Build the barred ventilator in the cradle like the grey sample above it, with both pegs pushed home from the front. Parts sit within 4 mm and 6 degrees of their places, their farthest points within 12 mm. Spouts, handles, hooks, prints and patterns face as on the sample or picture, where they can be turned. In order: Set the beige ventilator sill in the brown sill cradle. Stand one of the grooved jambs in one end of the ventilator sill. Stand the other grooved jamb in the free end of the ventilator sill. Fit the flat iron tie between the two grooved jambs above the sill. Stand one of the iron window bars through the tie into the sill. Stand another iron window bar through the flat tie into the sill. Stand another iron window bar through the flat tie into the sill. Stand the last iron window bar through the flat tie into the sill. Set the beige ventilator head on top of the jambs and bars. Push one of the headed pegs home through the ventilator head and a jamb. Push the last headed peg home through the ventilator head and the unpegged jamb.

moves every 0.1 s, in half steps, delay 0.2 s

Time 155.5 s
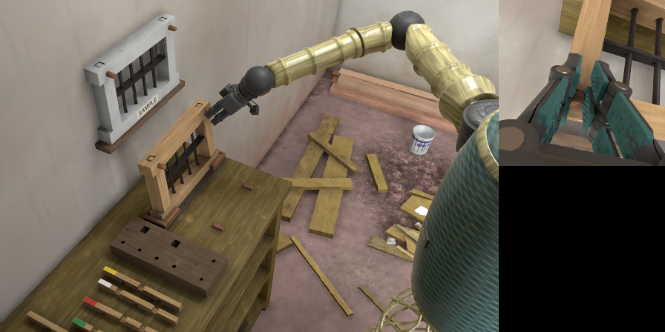C544 R483746565443578526458499409014e626678590

R510506494503504504500
R514506491503506506500
R516508488503506506500
R516508488502506505500e507508499
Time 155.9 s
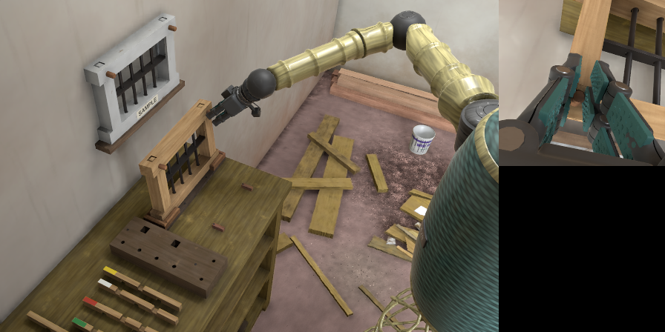C544 R485746564441576528457499410014e628678590

R516510488502506505500e509510500
R515510490503506504500
R507516495501504503500
R503522499
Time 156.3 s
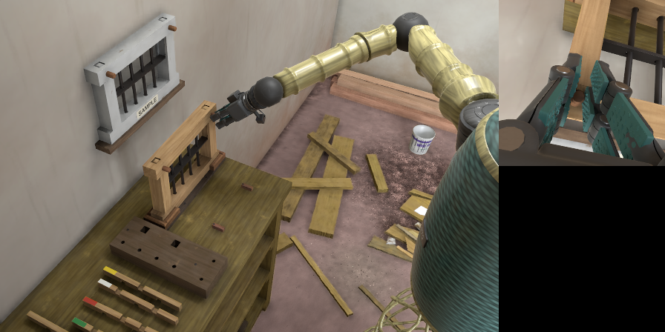C544 R488747562438571533453499412014e630679590

R500522500
hold
R500512500
R503502499
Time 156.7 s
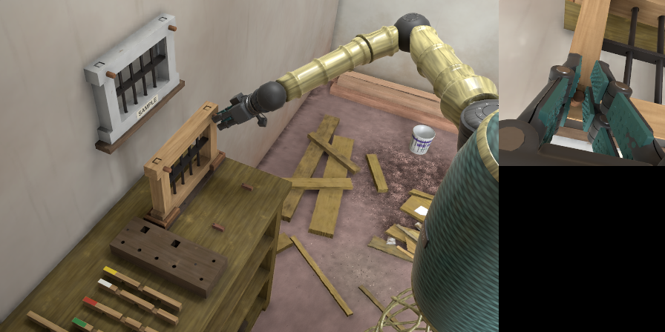C544 R489748561436569534452499412014e631680590

R503500499
hold
hold
R500500500501502498519
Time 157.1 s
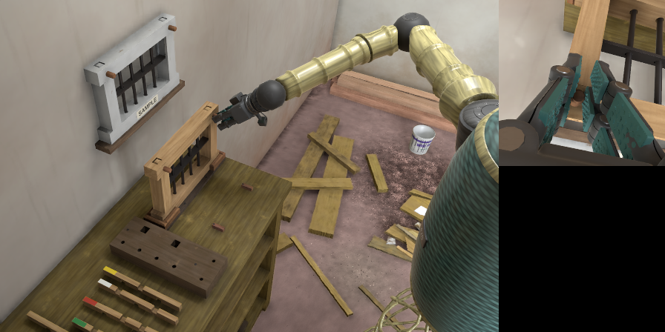C544 R490748561437570533452499412014e632679590

hold
hold
R499500497
hold
hold
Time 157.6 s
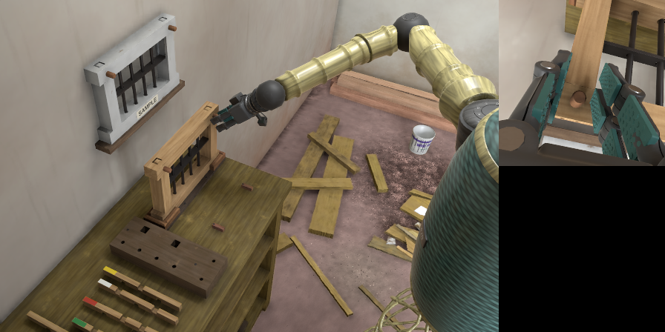C544 R490748561438571534451499413033e631679590

hold
R515498492500500500540
R531498485500500500540
R547496475500500500540
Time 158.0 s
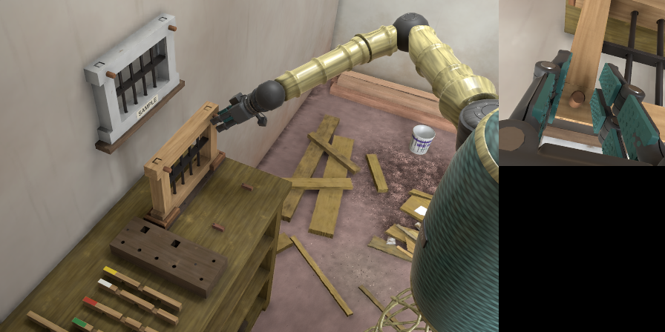C544 R490748561438571534451499413033e631679590

R559496470500500500540
R563498468500498500540
R560500469500500500540
R547500475500500500540
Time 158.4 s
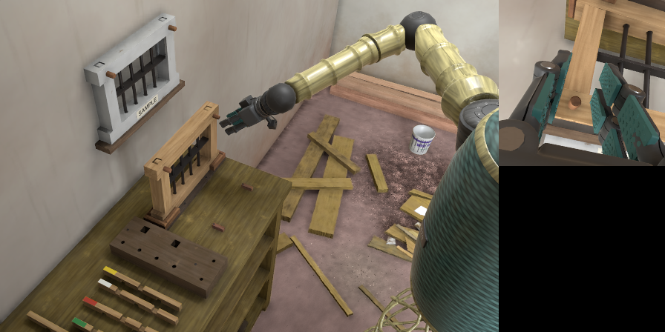C544 R499748557438571534451499413037e638678591

R531500485498500499539
R514500491
R505500496500500500500
hold
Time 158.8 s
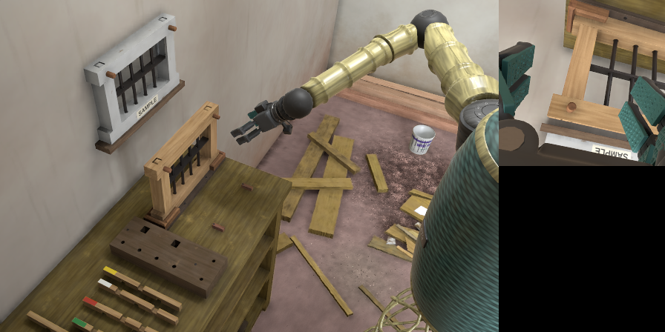C544 R509748551438571534452499413109e645676591

hold
hold
hold
hold
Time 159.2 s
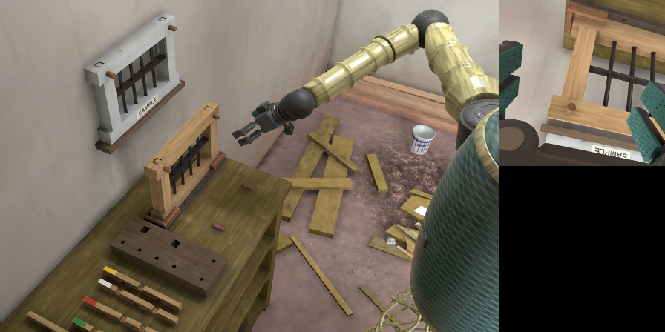C544 R510748551438571534451499413112e645676591

hold
hold
hold
hold
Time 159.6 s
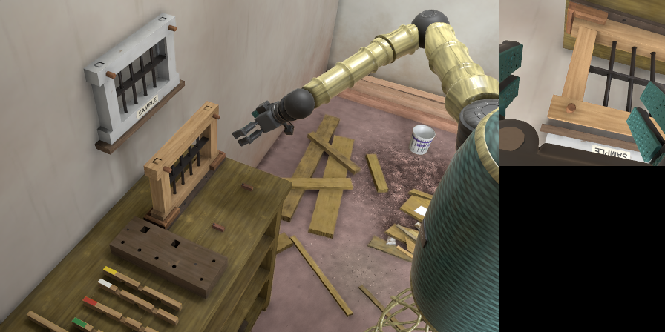C544 R510748551438571533451499413112e645676591

hold
hold
hold
hold
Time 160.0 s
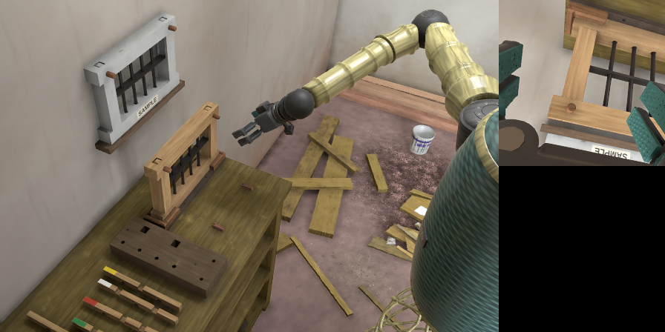C544 R510748551438571533451499413112e645676591

done
